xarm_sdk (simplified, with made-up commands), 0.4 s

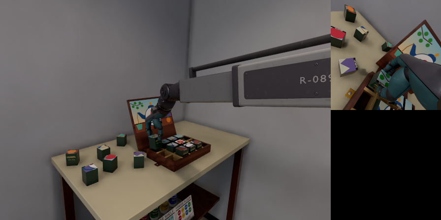R 787 161 92, -5 -12 -99, 91 40 -9, 37, tips 15 18 122, 24 70 123, 6 70 123, -8 28 64, -17 31 56. Base. Camera 58 418 390, 90 -38 -22, -38 -93 4
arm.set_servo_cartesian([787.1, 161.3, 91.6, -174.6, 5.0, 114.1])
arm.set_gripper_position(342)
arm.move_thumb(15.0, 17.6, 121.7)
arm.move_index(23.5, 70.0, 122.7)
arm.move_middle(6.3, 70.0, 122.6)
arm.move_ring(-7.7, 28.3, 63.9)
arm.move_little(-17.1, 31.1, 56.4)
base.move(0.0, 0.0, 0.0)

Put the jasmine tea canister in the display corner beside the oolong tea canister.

arm.set_servo_cartesian([787.2, 158.7, 87.1, -174.9, 5.9, 114.3])
arm.set_gripper_position(203)
arm.move_thumb(15.4, 28.0, 119.8)
arm.move_index(23.0, 65.0, 121.9)
arm.move_middle(6.1, 64.9, 121.0)
arm.move_ring(-7.8, 28.3, 62.6)
arm.move_little(-16.6, 30.8, 57.7)
base.move(0.1, -0.1, 0.0)
